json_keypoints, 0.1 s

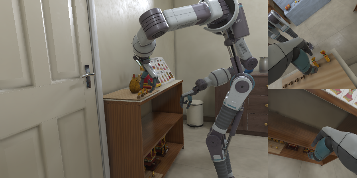R 358 -262 621, 11 16 -98, 98 -15 8, 15, tips 21 33 153, 23 82 155, 9 54 93. L 473 295 890, 38 1 -93, 93 2 38, 34, tips 21 -20 153, 22 -95 155, 8 -54 93. Base. Camera -133 1552 1119, 48 -86 -16, -87 -48 -6
{"right": {"points": [345.7, -280.7, 739.1, 341.3, -259.0, 619.8, 375.7, -264.3, 622.7], "thumb": [21.3, 33.2, 153.4], "index": [22.8, 82.4, 154.9], "middle": [8.9, 54.5, 92.5]}, "left": {"points": [427.4, 294.1, 1001.4, 497.5, 296.0, 900.4, 447.7, 294.9, 880.1], "thumb": [21.2, -20.5, 153.4], "index": [21.6, -95.1, 154.7], "middle": [8.1, -54.4, 92.6]}, "base": [0.0, 0.0, 0.000]}

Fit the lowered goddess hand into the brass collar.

{"right": {"points": [345.4, -280.8, 739.2, 341.0, -259.0, 620.0, 375.6, -264.4, 622.9], "thumb": [21.7, 33.7, 152.6], "index": [22.6, 82.4, 154.2], "middle": [8.9, 54.4, 92.5]}, "left": {"points": [431.3, 294.3, 990.5, 501.9, 296.3, 889.8, 452.0, 295.1, 869.3], "thumb": [21.2, -19.9, 153.4], "index": [21.4, -95.6, 154.7], "middle": [8.0, -54.4, 92.8]}, "base": [-0.1, 0.0, 0.000]}
